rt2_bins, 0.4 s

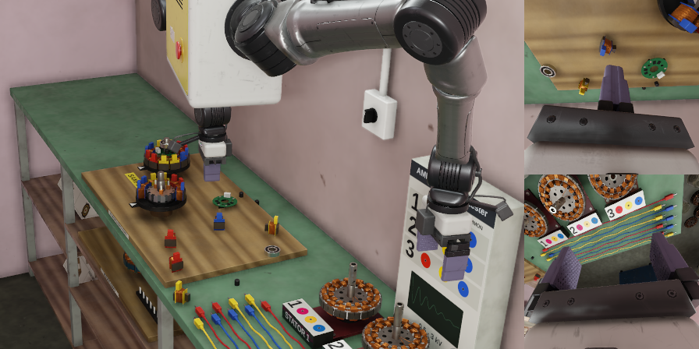R 301 -447 1135, 0 0 -100, 0 -100 0, 94. L 48 311 967, 0 0 -100, 1 100 0, 0. Base. Camera -350 -1648 1893, 24 88 -42, 97 -24 4

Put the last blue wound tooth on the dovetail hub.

0 128 128 128 128 128 128 0 137 120 109 128 128 103 195 128 128 128
